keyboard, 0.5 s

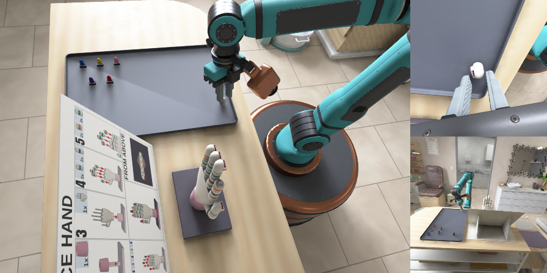R 139 647 486, 16 97 -20, 79 0 61, 24. Camera 692, 11 88 47, 99 -12 0

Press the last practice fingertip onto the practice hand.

> f11 s1
